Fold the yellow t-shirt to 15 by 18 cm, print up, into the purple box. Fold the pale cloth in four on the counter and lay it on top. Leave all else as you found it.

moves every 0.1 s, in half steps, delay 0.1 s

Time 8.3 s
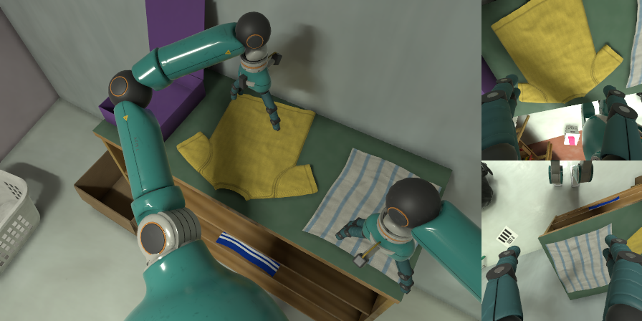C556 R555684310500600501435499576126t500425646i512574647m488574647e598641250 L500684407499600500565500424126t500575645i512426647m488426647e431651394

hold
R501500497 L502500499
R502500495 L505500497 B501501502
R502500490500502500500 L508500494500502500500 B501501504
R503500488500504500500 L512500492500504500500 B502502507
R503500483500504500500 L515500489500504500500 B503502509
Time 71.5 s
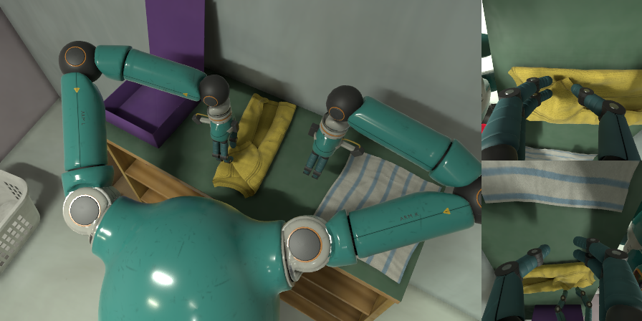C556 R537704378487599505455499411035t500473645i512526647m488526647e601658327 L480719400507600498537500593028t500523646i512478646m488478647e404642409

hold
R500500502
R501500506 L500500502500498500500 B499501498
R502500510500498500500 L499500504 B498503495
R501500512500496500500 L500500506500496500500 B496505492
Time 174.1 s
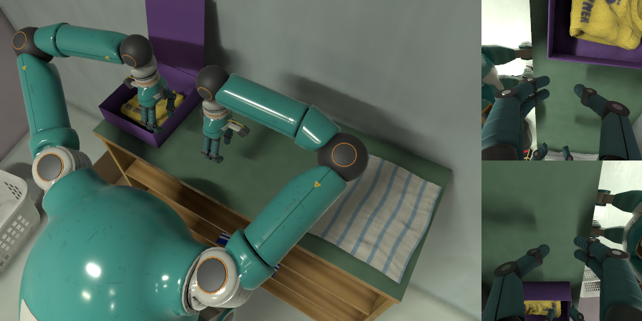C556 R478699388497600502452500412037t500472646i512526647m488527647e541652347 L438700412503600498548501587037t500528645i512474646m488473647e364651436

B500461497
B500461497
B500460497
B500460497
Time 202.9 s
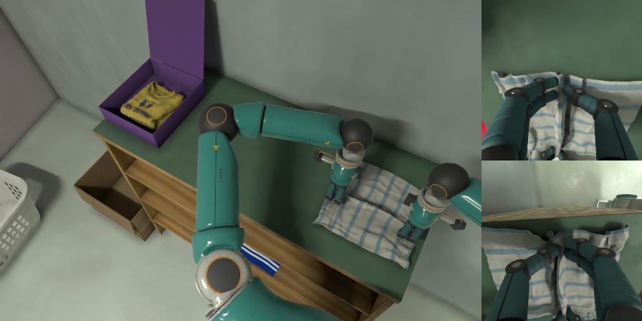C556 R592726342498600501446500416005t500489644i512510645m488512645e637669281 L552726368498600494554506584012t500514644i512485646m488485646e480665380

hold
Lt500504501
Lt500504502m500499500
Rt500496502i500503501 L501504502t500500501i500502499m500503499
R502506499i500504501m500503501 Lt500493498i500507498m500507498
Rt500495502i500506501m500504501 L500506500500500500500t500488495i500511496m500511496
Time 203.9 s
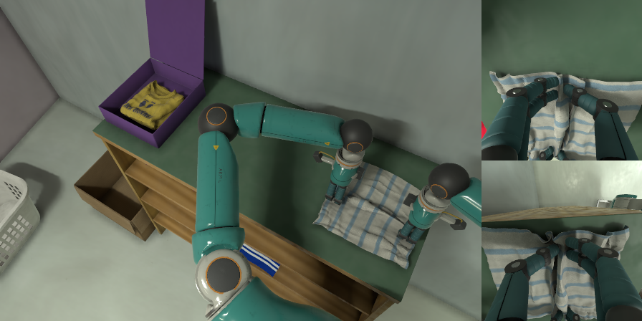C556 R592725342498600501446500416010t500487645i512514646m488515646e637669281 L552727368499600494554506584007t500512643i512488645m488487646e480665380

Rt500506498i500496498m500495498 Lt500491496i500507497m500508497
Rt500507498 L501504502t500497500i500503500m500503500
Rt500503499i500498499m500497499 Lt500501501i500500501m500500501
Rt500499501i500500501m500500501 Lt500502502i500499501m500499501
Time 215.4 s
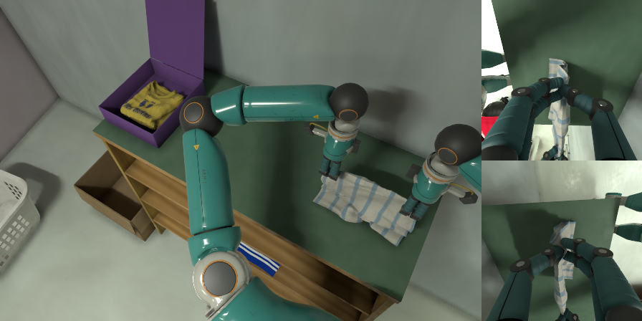C556 R585696342498600501447500415000t500495643i512506644m488507645e630655283 L544697368502600499554500584000t500504642i512495644m488495644e471654376

R491500486 L490500488
R492500488 L491500489
R492500488 L494500490
R494500490 L494502490
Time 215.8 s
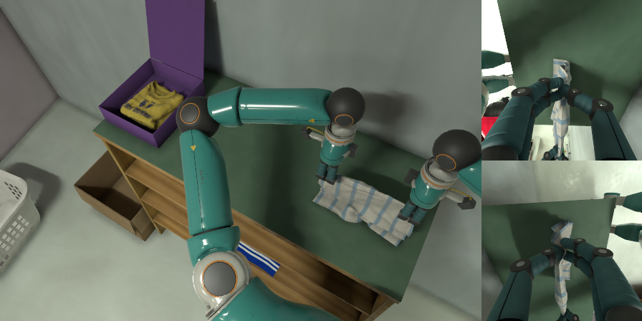C556 R583696340498600501447499415000t500495643i512506644m488507645e630655283 L543697365502600499554500584000t500504642i512495644m488495644e470654376

R494500490 L492502488
R494500490 L494500490
R494500490 L494500490
R494502490 L494500490
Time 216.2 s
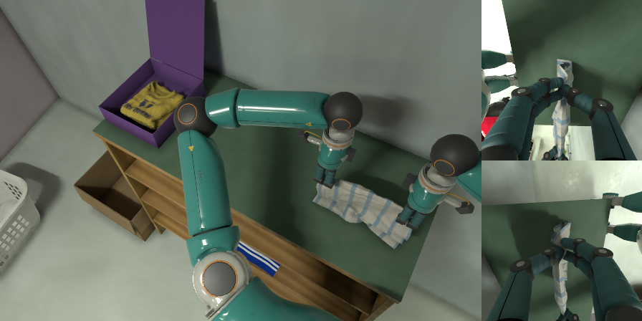C556 R582696337498600501447500415000t500495643i512506644m488507645e631654282 L541697363502600499554500584000t500504642i512495644m488495644e469654376

R492502488 L494500490
R494500490 L492500491
L495500494
R499500498
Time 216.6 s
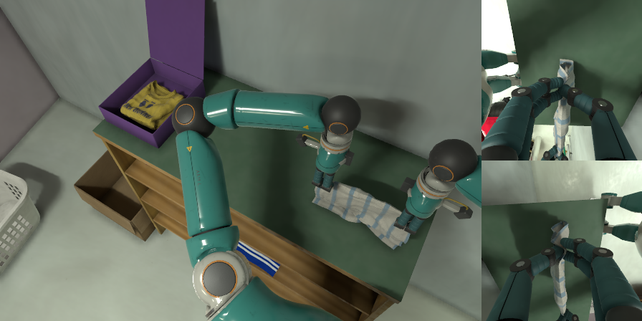C556 R580697335498600501447500415000t500495643i512506644m488507645e631654281 L540698361502600499554500584000t500504642i512495644m488495644e467654375

hold
hold
hold
hold
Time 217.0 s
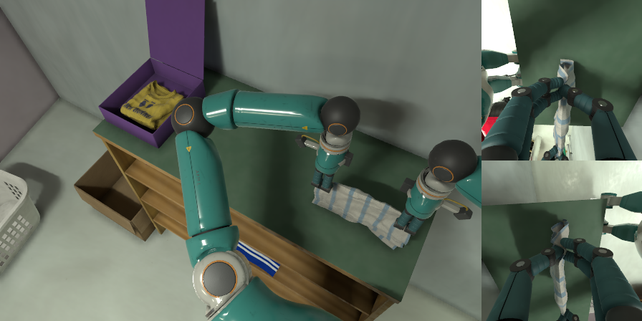C556 R580697335498600501447499415000t500495643i512506644m488507645e631654281 L540697361502600499554500584000t500504642i512495644m488495644e468654375

hold
hold
hold
hold
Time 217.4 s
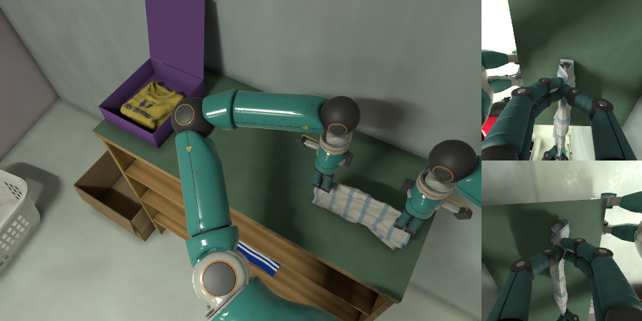C556 R580697335498600500447499415000t500495643i512506644m488507645e631654281 L540698361502600499554500584000t500504642i512495644m488495644e468654375

hold
hold
hold
hold
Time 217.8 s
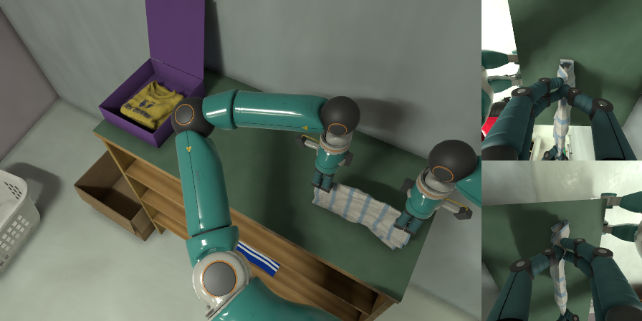C556 R580697335498600500447499415000t500495643i512506644m488507645e631654281 L540698361502600499554500584000t500504642i512495644m488495644e468654375

hold
hold
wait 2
R496490493 L495492494
R492482488 L492482488
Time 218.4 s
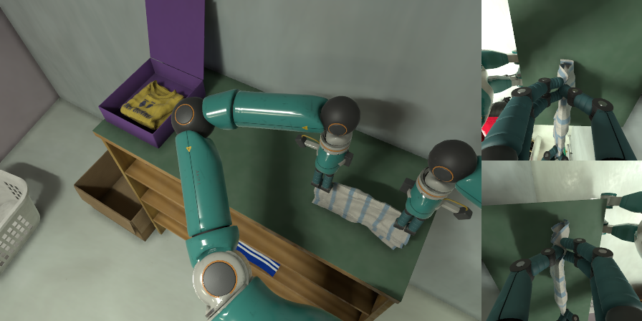C556 R580697335498600500447499415000t500495643i512506644m488507645e631654281 L540698361502600499554500584000t500504642i512495644m488495644e468654375

R490478485502500499500e495478491 L490478485
R493478485 L490480485
R493478485 L491480486
R493480485 L491480486498500501500
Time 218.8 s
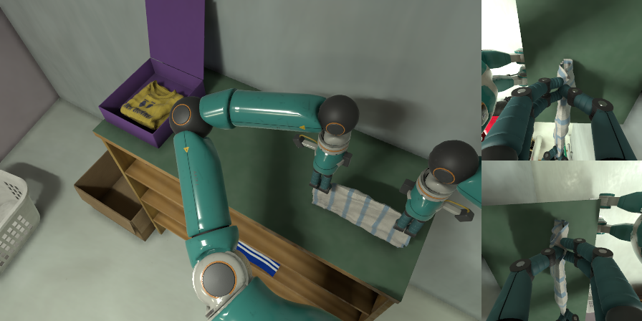C556 R578692332499600501447500415000t500495643i512506644m488507645e631650279 L538693357502600499554500584000t500504642i512495644m488495644e467652374

R490482485 L491482486
R490482485 L490482485
R490482485 L489482483
R490480482500502500500 L489480483e494486492
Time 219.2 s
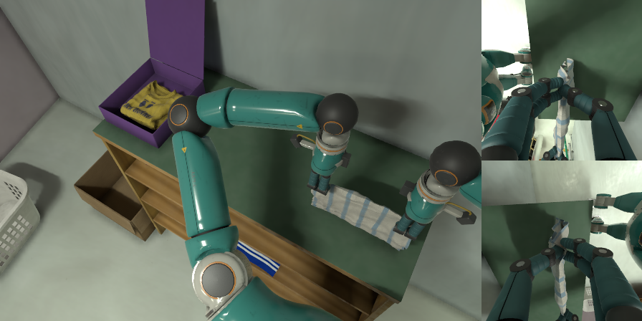C556 R576688328499600501447500415000t500495643i512506644m488507645e630648278 L536689354501600499554500584000t500504642i512495644m488495644e466651373

R490482482 L489482483
R491486486 L491486486
hold
hold
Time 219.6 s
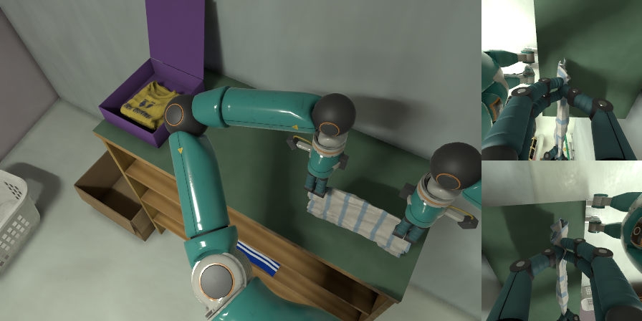C556 R574685325499600501446500416000t500495643i512506644m488507645e630646277 L534686351502600499554500584000t500504642i512495644m488495644e465649372

R505504506 L504504507
R508506512 L508506512
R510510515 L510510515
R511510517 L510510515
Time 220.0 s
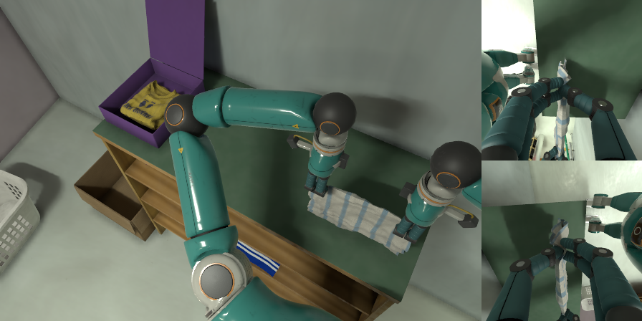C556 R575686327499600501446500416000t500495643i512506644m488507645e630647278 L535687353501600499553500585000t500504642i512495644m488495644e466650373

R511508517 L510508515
R510506515 L511506517
R510506515 L510506518
R511506517 L510506518
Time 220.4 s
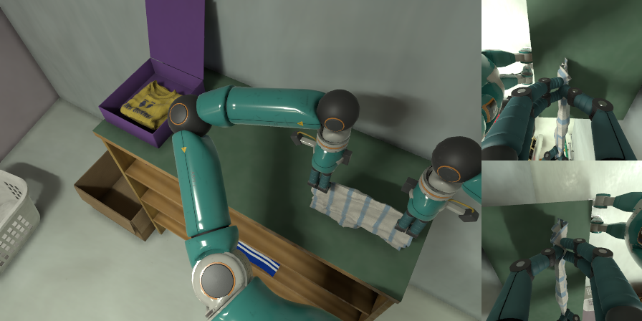C556 R577687330499600501446500416000t500495643i512506644m488507645e630649279 L537688356501600498553501584000t500504642i512495644m488495644e467651374

R511504517 L511504517
R510504515 L511504517
R511504517 L509504516
R511504517 L509504516
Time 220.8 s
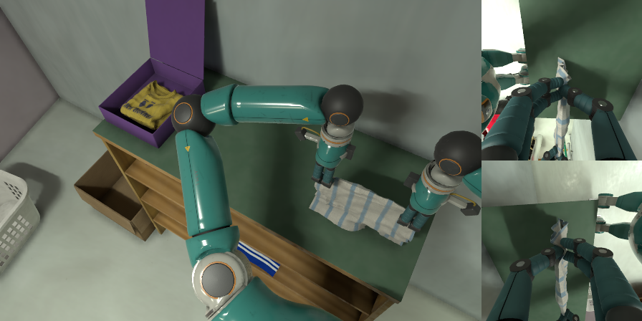C556 R580688333499600501446500416000t500495643i512506644m488507645e630650280 L539689359501600498554501584000t500504642i512495644m488495644e469651374

R509504516 L510506515
R510506515e497496500 L510506515
R510506515e498500501 L510506515
R509506514e500504503 L510508515
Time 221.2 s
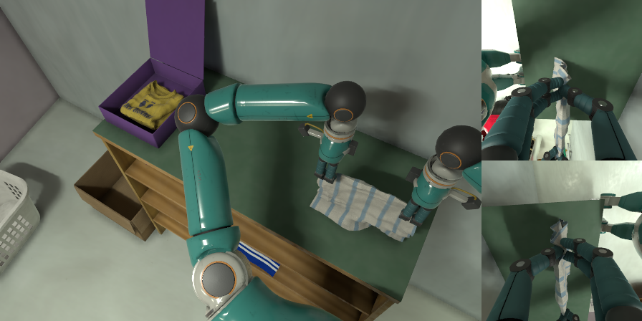C556 R582689337499600501446500416000t500495643i512506644m488507645e629651281 L541690363501600498554501584000t500504642i512495644m488495644e470652375

R509508514 L509510514
R509510514 L507510515
R509510514 L509508514
R508510512 L509510514
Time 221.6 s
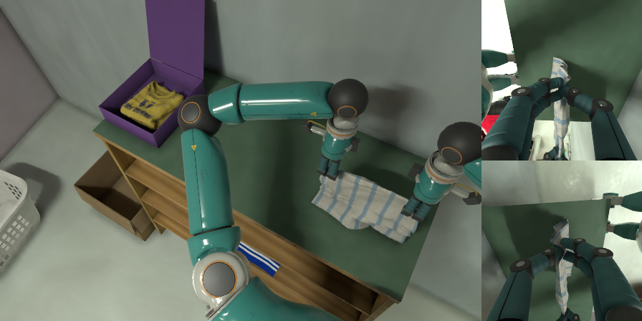C556 R584691340499600501446500416000t500495643i512506644m488507645e629652282 L543692366501600498554501584000t500504642i512495644m488495644e471653376

R508510512 L508510512
R509512514 L508512512
R509512514 L508512512
R509512511 L508512512
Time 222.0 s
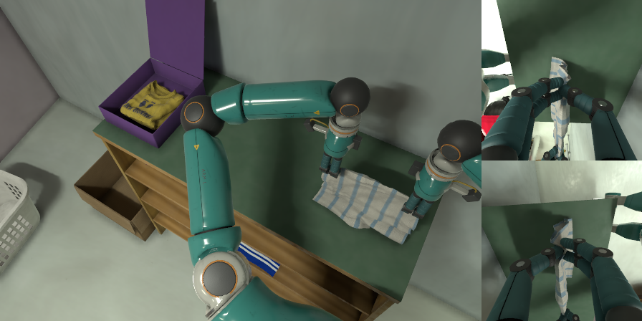C556 R585693343499600501446500416000t500495643i512506644m488507645e629653283 L545694368501600498554501584000t500504642i512495644m488495644e473654376

R509510511 L508510512
R506510510 L506510510e504498499
R504508507 L504508507
hold
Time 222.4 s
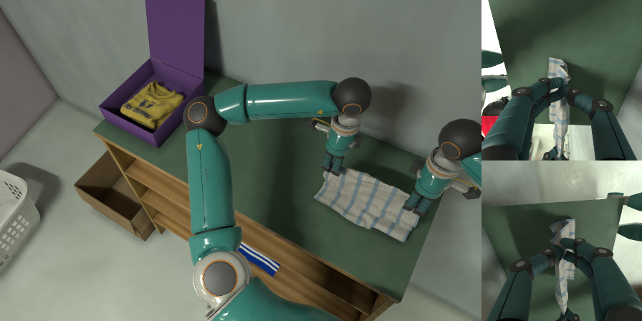C556 R587695345499600501446500416000t500495643i512506644m488507645e629655284 L547697371501600498554501584000t500504642i512495644m488495644e474655377

hold
hold
hold
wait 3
R500504500 L499502498
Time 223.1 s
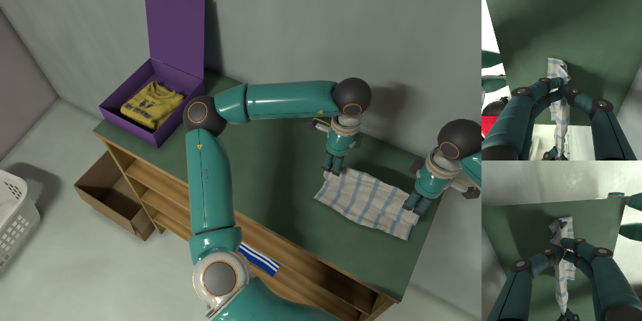C556 R587696346499600501446500416000t500495643i512506644m488507645e629655285 L547697371501600498554501584000t500504642i512495644m488495644e474655376

R499508498 L497506497
R499512496 L495508494503500500500
R499512496500498500500 L494506492
R498510494 L492504488
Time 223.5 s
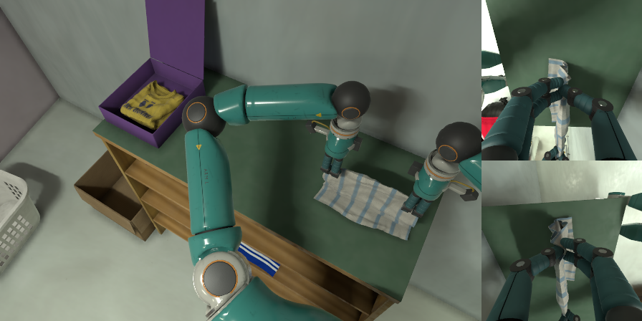C556 R587698345499600501447500415000t500495643i512506644m488507645e629657284 L546698370501600500554500584000t500504642i512495644m488495644e473655376

R495506491 L491502486
R491504486 L490500485
R490502482e505492490 L489500483
R489502481 L489500483
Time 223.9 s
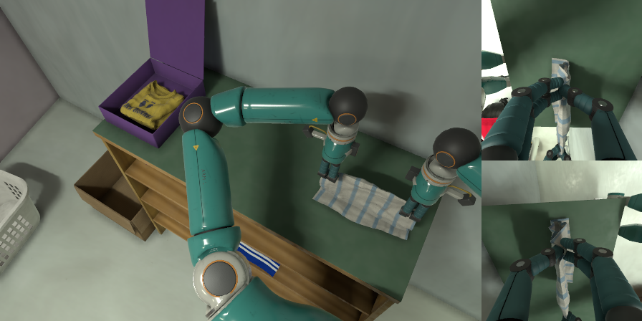C556 R585699343499600501447500415000t500495643i512506644m488507645e630657284 L544699367501600500554499584000t500504642i512495644m488495644e471655376

R489500483 L489500483
R489502483 L489502483
R491500484 L490502485
R493500485 L491500486
